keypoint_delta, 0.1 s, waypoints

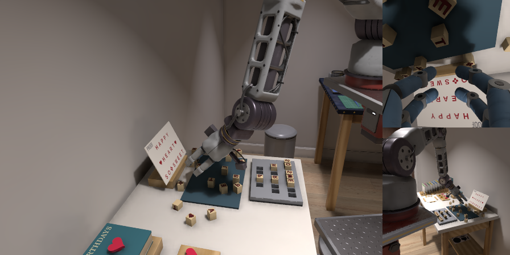R -3 414 683, -54 74 41, -59 1 -81, 26, tips 19 -21 146, 18 21 146, -18 21 147, -18 -20 146. Base. Camera 491, -2 40 92, 100 6 0

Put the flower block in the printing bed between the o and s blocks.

R479508503473494484483493468t500501500i500501500m500499499r500500500 B500500500
